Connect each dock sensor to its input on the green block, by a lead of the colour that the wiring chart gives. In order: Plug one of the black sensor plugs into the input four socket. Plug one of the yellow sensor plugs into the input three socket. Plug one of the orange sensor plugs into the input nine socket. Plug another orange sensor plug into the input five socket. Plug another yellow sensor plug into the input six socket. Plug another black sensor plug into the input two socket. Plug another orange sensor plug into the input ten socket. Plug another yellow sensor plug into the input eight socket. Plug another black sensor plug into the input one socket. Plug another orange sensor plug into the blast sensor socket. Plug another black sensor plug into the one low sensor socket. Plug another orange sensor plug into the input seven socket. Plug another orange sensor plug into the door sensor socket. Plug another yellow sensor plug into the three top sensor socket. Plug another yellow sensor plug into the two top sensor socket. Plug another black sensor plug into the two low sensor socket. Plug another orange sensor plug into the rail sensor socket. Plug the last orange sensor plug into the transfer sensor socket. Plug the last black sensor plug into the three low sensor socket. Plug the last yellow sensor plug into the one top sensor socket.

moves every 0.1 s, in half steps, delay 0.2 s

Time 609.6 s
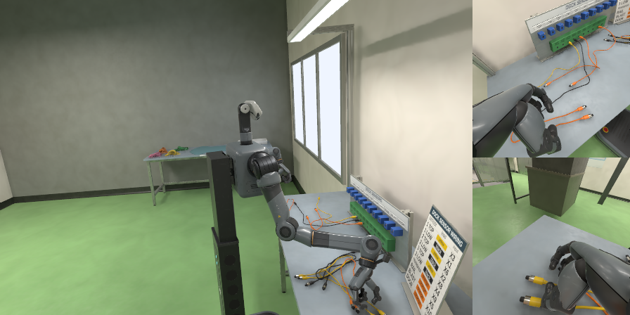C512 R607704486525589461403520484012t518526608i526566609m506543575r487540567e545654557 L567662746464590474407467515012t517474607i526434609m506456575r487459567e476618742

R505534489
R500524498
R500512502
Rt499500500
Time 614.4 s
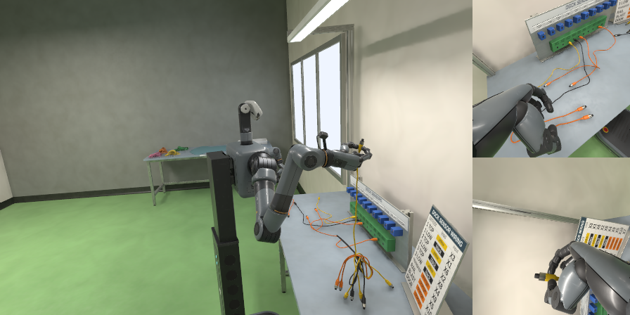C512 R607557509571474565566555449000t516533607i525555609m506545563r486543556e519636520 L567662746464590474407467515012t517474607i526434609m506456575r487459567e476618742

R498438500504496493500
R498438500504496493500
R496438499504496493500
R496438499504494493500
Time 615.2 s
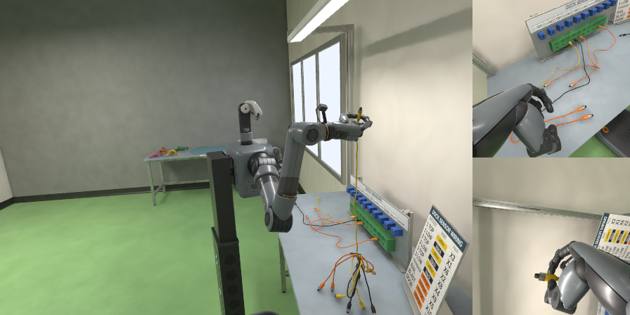C512 R606529509563464569575550456001t516533607i525555609m506545563r486543556e530620509 L567662745464590474407467515012t517474607i526434609m506456575r487459567e476618742

R500498500
hold
hold
hold
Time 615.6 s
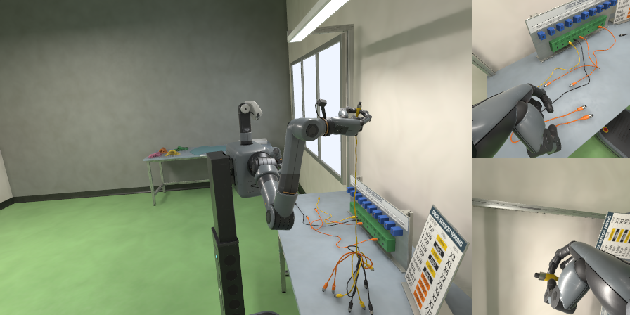C512 R606526509563463569576549457001t516533608i525555609m506545563r486543556e531617508 L567662746464590474407467515012t517474607i526434609m506456575r487459567e476618742

hold
hold
hold
hold
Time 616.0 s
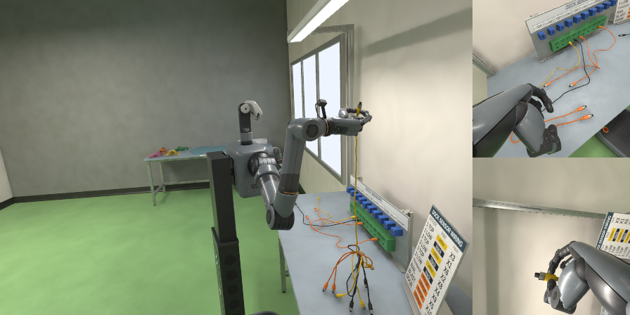C512 R606526509563463569576549457001t517533608i525555609m506545563r486543556e531617508 L567662745464590474407467515012t517474607i526434609m506456575r487459567e476618742

hold
hold
hold
hold
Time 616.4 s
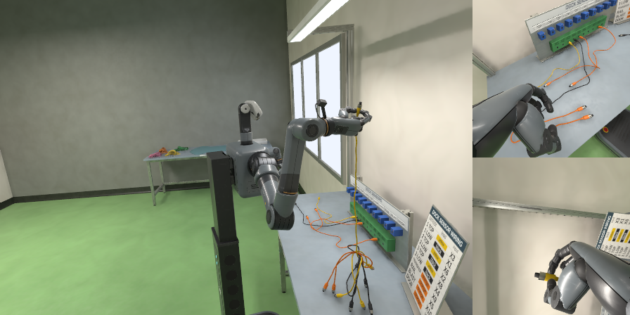C512 R606526509563463569576549457001t517533608i525555609m506545563r486543556e531617508 L567662745464590474407467515012t517474607i526434609m506456575r487459567e476618742

hold
hold
hold
hold
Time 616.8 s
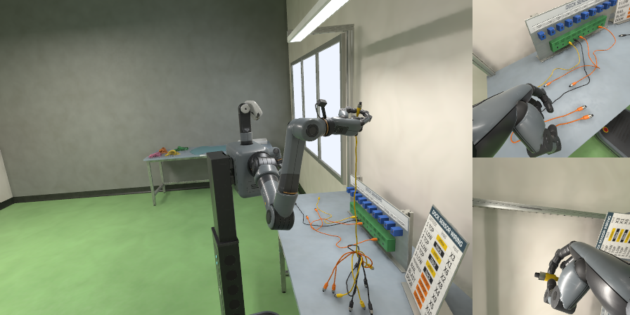C512 R606526509563463569576549457001t517533608i525555609m506545563r486543556e531617508 L567662745464590474407467515012t517474607i526434609m506456575r487459567e476618742

hold
hold
hold
hold
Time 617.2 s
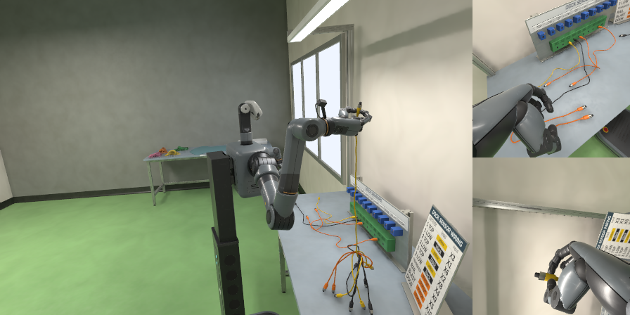C512 R606526509563463569576549457001t517533608i525555609m506545563r486543556e531617508 L567662745464590474407467515012t517474607i526434609m506456575r487459567e476618742

hold
hold
hold
hold
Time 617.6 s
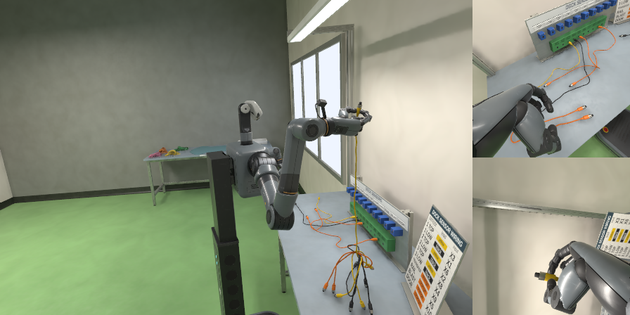C512 R606526509563463569576549457001t517533608i525555609m506545563r486543556e531617508 L567662745464590474407467515012t517474607i526434609m506456575r487459567e476618742

hold
hold
hold
hold
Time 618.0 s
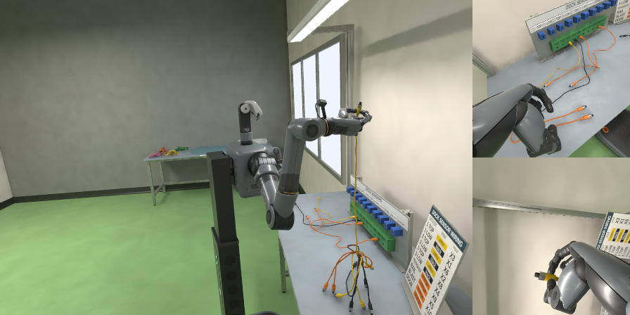C512 R606526509563463569576549457001t517533608i525555609m506545563r486543556e531617508 L567662745464590474407467515012t517474607i526434609m506456575r487459567e476618742

hold
hold
hold
hold
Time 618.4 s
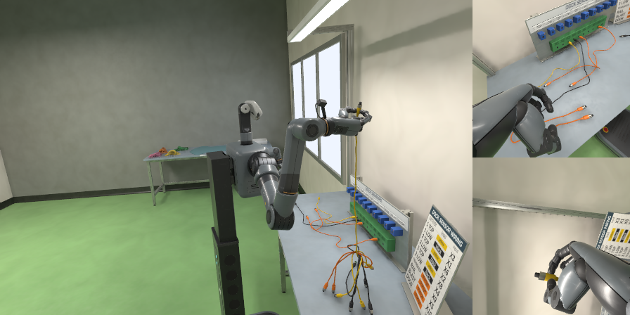C512 R606526509563463569576549457001t517533608i525555609m506545563r486543556e531617508 L567662745464590474407467515012t517474607i526434609m506456575r487459567e476618742

hold
hold
hold
hold
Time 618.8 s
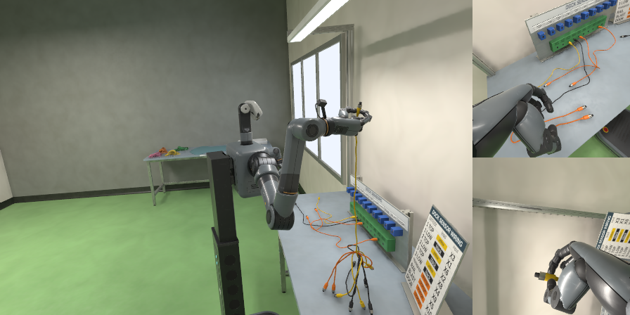C512 R606526509563463569576549457001t517533608i525555609m506545563r486543556e531617508 L567662745464590474407467515012t517474607i526434609m506456575r487459567e476618742

hold
hold
hold
hold
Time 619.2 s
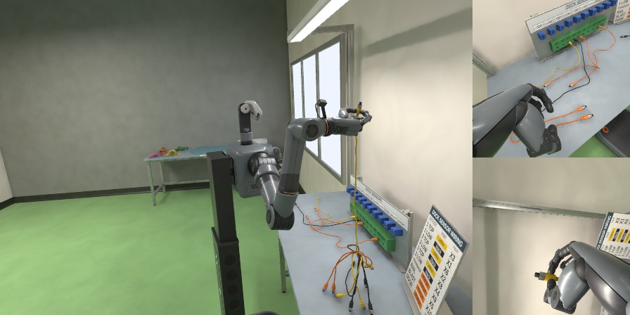C512 R606526509563463569576549457001t517533608i525555609m506545563r486543556e531617508 L567662745464590474407467515012t517474607i526434609m506456575r487459567e476618742

hold
hold
hold
hold
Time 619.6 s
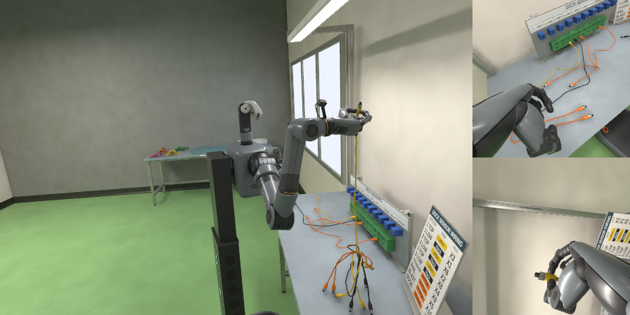C512 R606526509563463569576549457001t517533608i525555609m506545563r486543556e531617508 L567662745464590474407467515012t517474607i526434609m506456575r487459567e476618742

hold
hold
hold
hold
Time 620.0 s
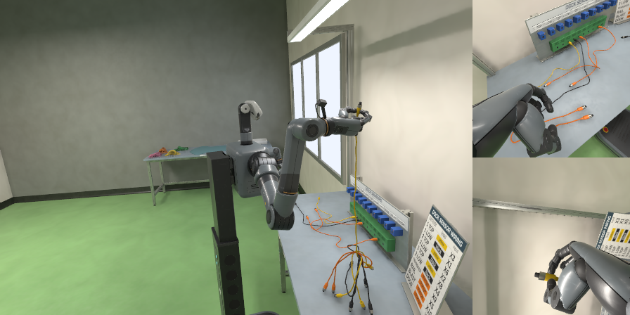C512 R606526509563463569576549457001t517533608i525555609m506545563r486543556e531617508 L567662745464590474407467515012t517474607i526434609m506456575r487459567e476618742

hold
hold
hold
hold
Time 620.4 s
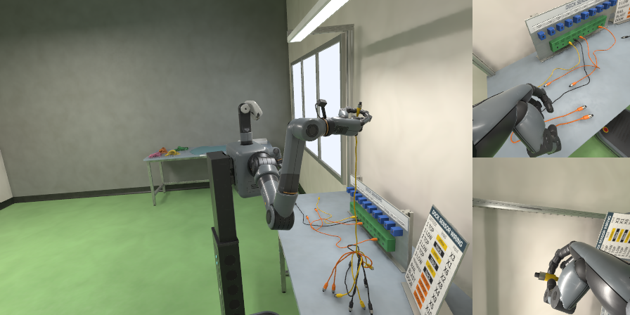C512 R606526509563463569576549457001t517533608i525555609m506545563r486543556e531617508 L567662745464590474407467515012t517474607i526434609m506456575r487459567e476618742

hold
hold
hold
hold
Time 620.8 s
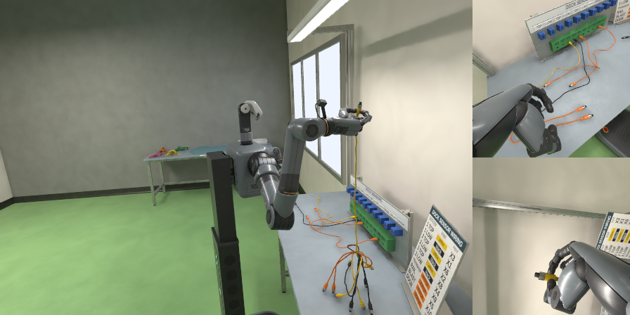C512 R606526509563463569576549457001t517533608i525555609m506545563r486543556e531617508 L567662745464590474407467515012t517474607i526434609m506456575r487459567e476618742

hold
hold
hold
hold
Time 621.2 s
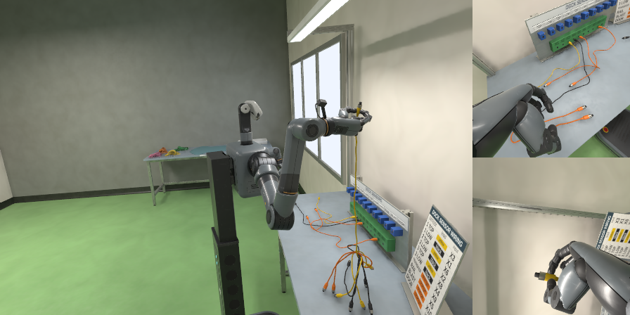C512 R606526509563463569576549457001t517533608i525555609m506545563r486543556e531617508 L567662745464590474407467515012t517474607i526434609m506456575r487459567e476618742

hold
hold
hold
hold
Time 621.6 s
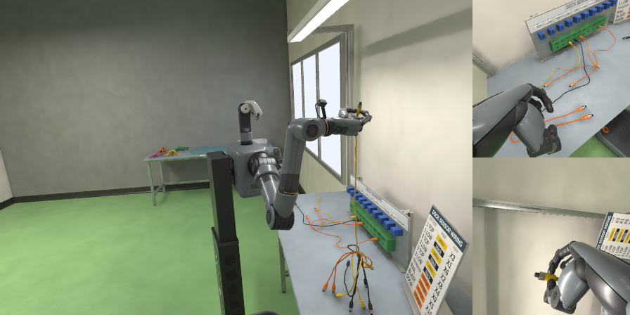C512 R606526509563463569576549457001t517533608i525555609m506545563r486543556e531617508 L567662745464590474407467515012t517474607i526434609m506456575r487459567e476618742

hold
hold
hold
hold
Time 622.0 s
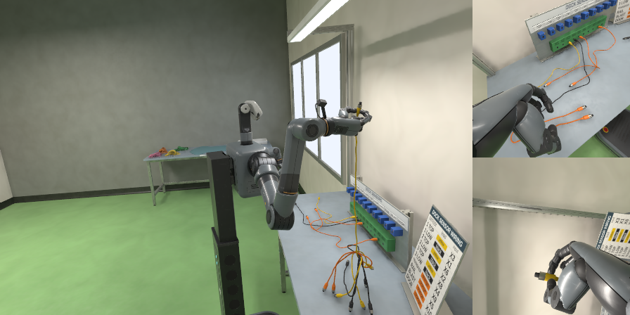C512 R606526509563463569576549457001t517533608i525555609m506545563r486543556e531617508 L567662745464590474407467515012t517474607i526434609m506456575r487459567e476618742

hold
hold
hold
hold
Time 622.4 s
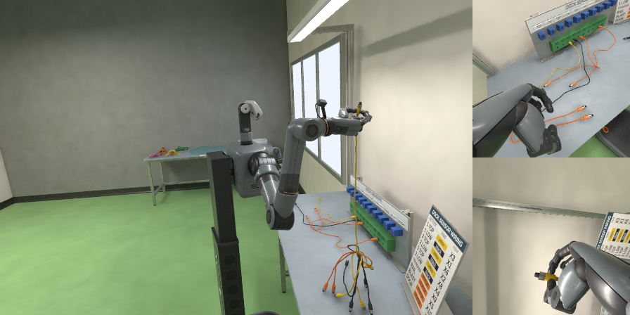C512 R606526509563463569576549457001t517533608i525555609m506545563r486543556e531617508 L567662745464590474407467515012t517474607i526434609m506456575r487459567e476618742

hold
hold
hold
hold
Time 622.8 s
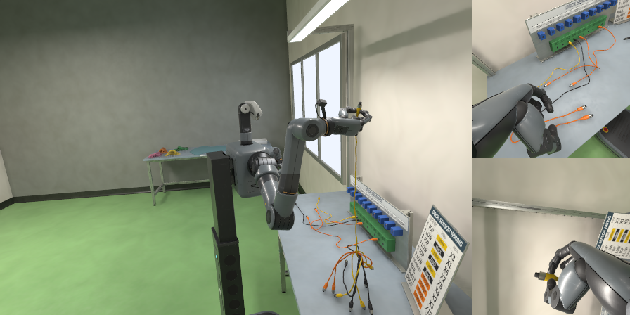C512 R606526509563463569576549457001t517533608i525555609m506545563r486543556e531617508 L567662745464590474407467515012t517474607i526434609m506456575r487459567e476618742

hold
hold
hold
hold
